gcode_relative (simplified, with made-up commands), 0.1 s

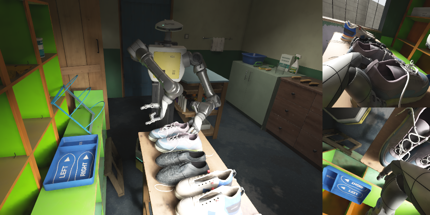R 660 -154 364, 11 -95 -29, 4 29 -96, 59, tips 10 0 134, 16 102 136, 7 47 80, -11 43 71. L 647 79 237, 6 -77 -63, -100 -7 -2, 66, tips 11 -7 134, 28 -89 135, 9 -90 135, -10 -93 131. Base. Camera 1611 -123 869, -90 6 -43, 4 100 5

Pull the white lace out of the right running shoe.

T1 G91 G1 X0.9 Y2.3 Z1.0 A3.9 B0.2 C0.1 S58.4
T2 G91 G1 X0.0 Y0.0 Z0.0 A0.0 B0.0 C0.0 S51.1
